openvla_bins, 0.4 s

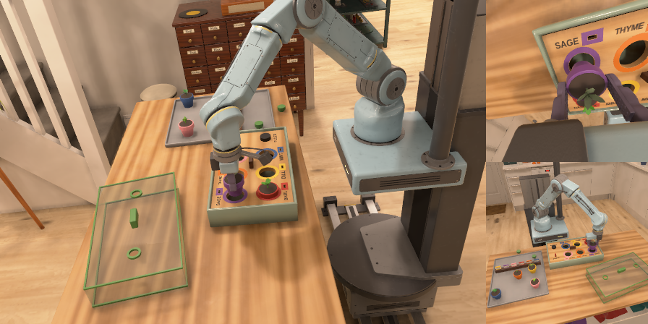R -25 57 1067, 12 82 57, 1 -57 82, 53. Base. Camera 760, -11 -81 -57

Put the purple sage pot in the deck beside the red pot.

129 149 144 128 128 128 174 128 128 128
